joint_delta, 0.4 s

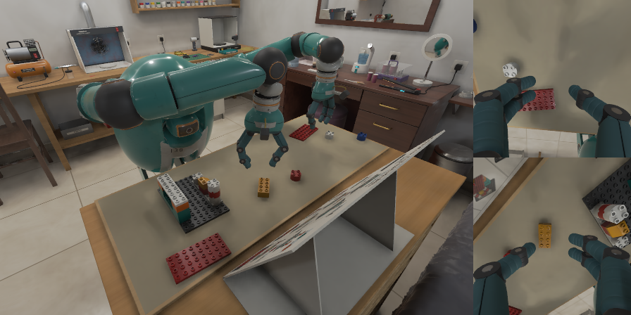R joints 130 34 -74 76 -76 101 22, 515 26 978, -3 -4 -100, -64 -77 5, 47, tips 0 -32 145, 12 31 146, -12 31 146. L joints 116 100 -75 112 -74 95 -49, 448 365 958, 0 3 -100, 3 -100 -3, 47, tips 0 33 145, 12 -31 146, -12 -31 146. Torso joints 372. Base. Camera 886 -332 1334, -66 50 -56, 62 79 -2

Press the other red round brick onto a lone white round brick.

R520297477251469475445501t500500500i500500500m500500500 L421578473444471431354501t500500500i500500500m500499500 B500500500
